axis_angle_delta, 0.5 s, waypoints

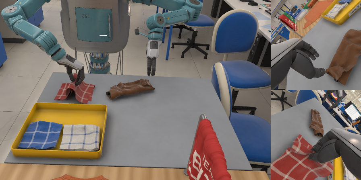R 538 -24 67, 0 1 -100, 6 100 1, 0, tips 14 33 126, 21 48 125, 4 49 126. L 485 306 114, 3 0 -100, -100 -1 -3, 40, tips 15 -19 124, 21 -74 126, 4 -74 126. Base. Camera 1495 225 685, -83 2 -56, -1 100 5

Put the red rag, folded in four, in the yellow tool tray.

right position: 0.0 -0.4 7.0; rotation: -0.17 0.93 0.32 0.1; gripper: 0.0; thumb: 0.3 2.2 -0.7; index: -0.1 -1.2 -0.4; middle: 0.1 -0.6 -0.3
left position: 0.0 0.0 0.0; gripper: 4.0; thumb: 0.0 0.1 0.0; index: 0.0 0.0 -0.1; middle: 0.0 0.0 0.0
base: 0.0 0.0 0.0
